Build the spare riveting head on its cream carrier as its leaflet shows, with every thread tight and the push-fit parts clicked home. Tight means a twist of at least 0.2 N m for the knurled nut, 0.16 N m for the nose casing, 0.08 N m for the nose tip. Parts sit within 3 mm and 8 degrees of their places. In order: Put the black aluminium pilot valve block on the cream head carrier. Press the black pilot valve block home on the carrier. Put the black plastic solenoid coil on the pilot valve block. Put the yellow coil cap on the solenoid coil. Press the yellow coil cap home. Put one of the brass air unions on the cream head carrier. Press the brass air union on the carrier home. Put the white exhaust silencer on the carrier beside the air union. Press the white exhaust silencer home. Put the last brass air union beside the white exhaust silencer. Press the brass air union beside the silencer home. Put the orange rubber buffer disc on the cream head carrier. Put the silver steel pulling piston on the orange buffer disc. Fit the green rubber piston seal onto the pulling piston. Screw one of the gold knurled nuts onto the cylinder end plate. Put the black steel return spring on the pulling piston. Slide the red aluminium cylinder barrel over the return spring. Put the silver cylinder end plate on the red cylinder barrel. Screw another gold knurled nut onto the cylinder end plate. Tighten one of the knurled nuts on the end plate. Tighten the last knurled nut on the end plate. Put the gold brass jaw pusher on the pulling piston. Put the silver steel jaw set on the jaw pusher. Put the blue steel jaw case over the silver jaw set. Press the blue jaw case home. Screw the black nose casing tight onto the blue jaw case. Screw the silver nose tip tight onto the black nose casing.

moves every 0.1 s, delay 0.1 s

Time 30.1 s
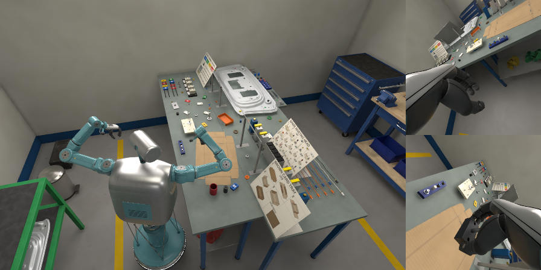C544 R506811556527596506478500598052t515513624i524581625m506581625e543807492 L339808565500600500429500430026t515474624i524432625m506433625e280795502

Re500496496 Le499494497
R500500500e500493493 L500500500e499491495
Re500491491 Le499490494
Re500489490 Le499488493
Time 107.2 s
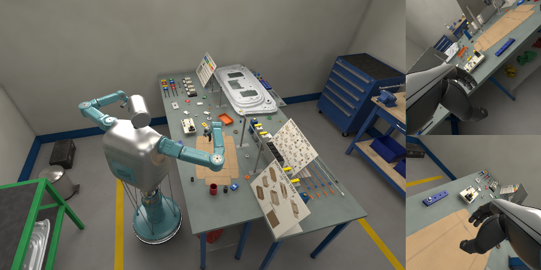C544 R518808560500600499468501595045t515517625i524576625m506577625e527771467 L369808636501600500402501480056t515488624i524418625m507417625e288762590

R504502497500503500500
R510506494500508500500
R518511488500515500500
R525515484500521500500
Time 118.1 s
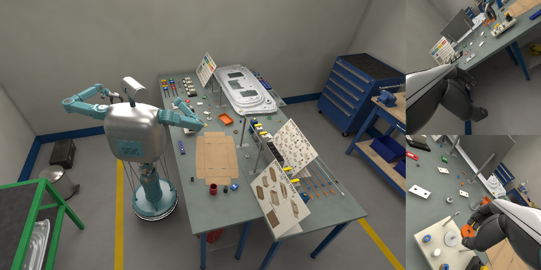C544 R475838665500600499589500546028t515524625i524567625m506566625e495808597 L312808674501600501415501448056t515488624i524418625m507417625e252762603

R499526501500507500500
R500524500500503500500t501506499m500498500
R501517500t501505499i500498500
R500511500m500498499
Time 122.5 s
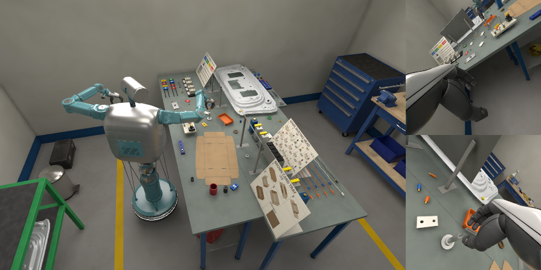C544 R524835691500600499593500537025t515527624i524566625m506567626e497794608 L312808674501600501415501448056t515488624i524418625m507417625e252762603

hold
R500505500
R501512500
R501520500
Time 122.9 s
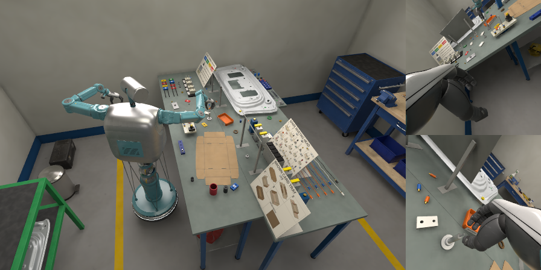C544 R524836691500600500593500537025t515527624i524566625m506567626e497795608 L312808674501600501415501448056t515488624i524418625m507417625e252762603

R500525500
R500528499
R500527499t500502500i500498500m500496499
R500521500t500507500i500496500m500494499
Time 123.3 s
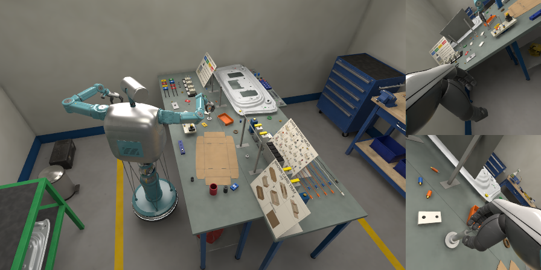C544 R524847691500600499593500537025t515527624i524566625m506567626e495798608 L312808674501600501415501448056t515488624i524418625m507417625e252762603

R500514500t500504500i500495500
R500506500t500503500i500495500m500495500
R500502500500499500500t500503500i500495500
Rm500497500
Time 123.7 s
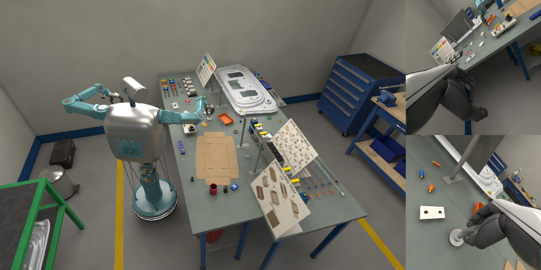C544 R524852691500600500593500537014t516532624i524561625m506560625e494800608 L312808674501600501415501448056t515488624i524418625m507417625e252762603

Rt499503500
Rt500505499i499497499m500497499
Rt501513495i499493497m500494497
Rt502519493i498490496m499491496
hold
Ri498490496m499491496
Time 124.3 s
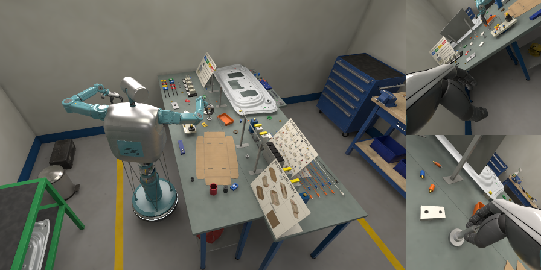C544 R524852690500600499593500538007t516535624i523558625m506557624e494800608 L312808674501600501415501448056t515488624i524418625m507417625e252762603

hold
Rm500493497
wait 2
R500494500
R500489499e505494499
R497481498e508492497
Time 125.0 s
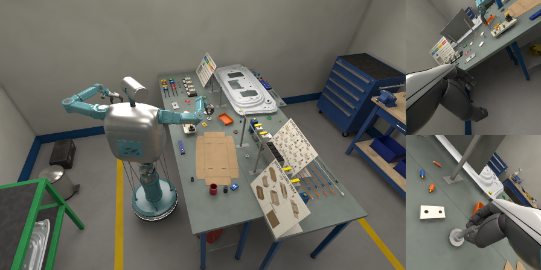C544 R524851690500600499593500538007t516535624i524558625m506556624e495799608 L312808674501600501415501448056t515488624i524418625m507417625e252762603

R492476496
R482474492
R473475487
R463480481
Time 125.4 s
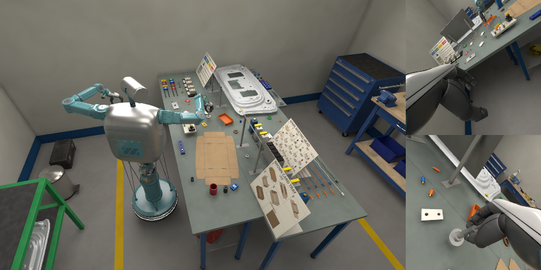C544 R519841688500600500593500538007t516535624i524558625m506556624e498797604 L312809674501600500415501448056t515488624i524418625m507417625e252762603

R457485477
R453487475
R452487475
R451488475
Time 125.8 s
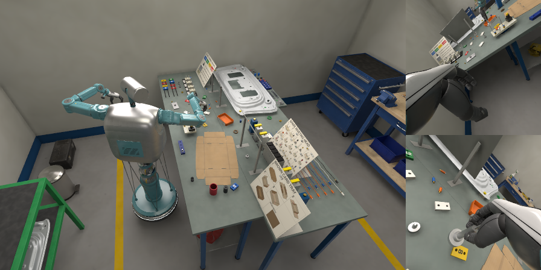C544 R501834678501600500593499538007t516535624i524558625m506556624e499801600 L312808674501600501415501448056t515488624i524418625m507417625e252762603

R451489476e495504503
R454492479e504486508
R461497481e512470511
R473503484499501501500e510474509
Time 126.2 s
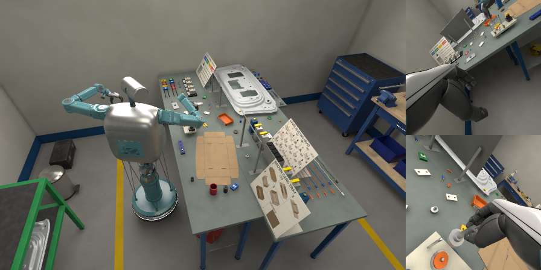C544 R482831669501600500593499538007t516535624i524558625m506556624e501796602 L312808674501600501415501448056t515488624i524418625m507417625e252762603

R482507489e504487506
R490509495e500497503
R496508498
hold
